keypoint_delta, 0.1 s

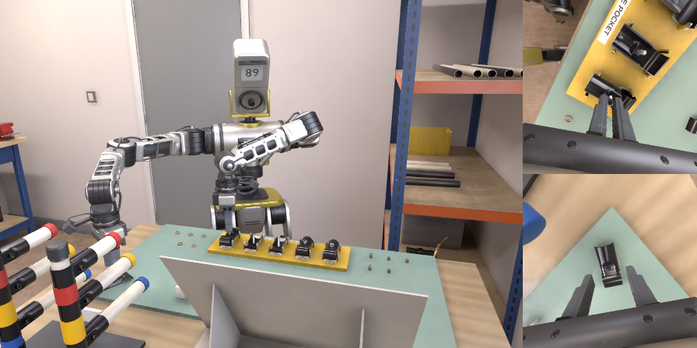R -405 519 894, 0 100 1, -67 0 75, 48. L -112 504 1093, 0 100 0, 4 0 -100, 9. Base. Camera 582, -1 29 96, 100 2 0

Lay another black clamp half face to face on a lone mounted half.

R500503500501500499500500499 L500501500500500508501500490 B500500500
